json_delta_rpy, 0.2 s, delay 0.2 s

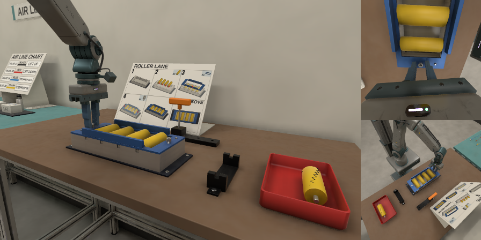R 475 151 70, 0 0 -100, -100 -6 0, 23. Base. Camera -3 -352 239, 90 38 -24, 39 -92 2

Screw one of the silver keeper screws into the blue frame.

{"arm": {"position": {"x": 0.4, "y": -0.5, "z": 0.0}, "rotation": {"roll": -0.2, "pitch": -0.2, "yaw": 25.6}}}
